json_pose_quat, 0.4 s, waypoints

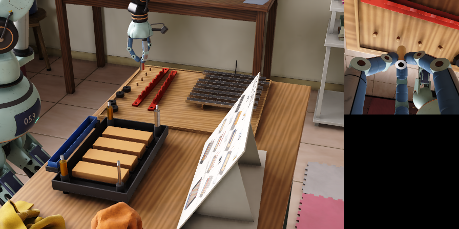R 311 361 862, 1 0 -100, -26 -97 0, 11, tips 0 -14 146, 12 7 146, -10 7 146. Base. Camera 1010 -1247 1585, -30 82 -48, 94 33 -1
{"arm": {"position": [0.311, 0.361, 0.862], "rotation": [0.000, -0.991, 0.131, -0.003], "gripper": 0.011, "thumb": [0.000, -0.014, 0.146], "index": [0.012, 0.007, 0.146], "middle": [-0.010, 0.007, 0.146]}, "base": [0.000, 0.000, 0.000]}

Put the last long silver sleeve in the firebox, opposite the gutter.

{"arm": {"position": [0.358, 0.222, 0.905], "rotation": [0.000, -0.990, 0.140, -0.001], "gripper": 0.000, "thumb": [0.000, -0.002, 0.139], "index": [-0.003, -0.002, 0.137], "middle": [0.003, -0.003, 0.137]}}
